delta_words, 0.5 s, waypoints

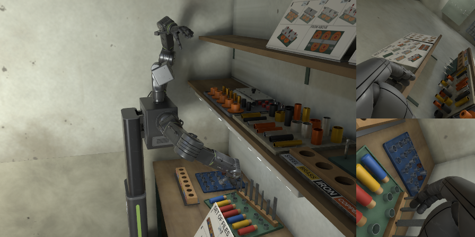R 275 813 1327, 40 91 9, -19 -1 98, 44, tips 13 11 105, 20 68 106, 5 68 105, -8 33 55, -18 33 50. L 28 115 1534, 42 80 -44, -37 59 72, 81, tips 13 10 103, 18 -89 104, 3 -90 105, -11 -90 102, -24 -88 86. Base. Camera 1816, -1 32 95, 100 2 0

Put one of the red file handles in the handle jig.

R right 8 down 52 away 22 tipaway 2 cw 3 tipleft 15 open 1t500500500i500501500m500500500r500500500l500500500 L right 0 B500500500
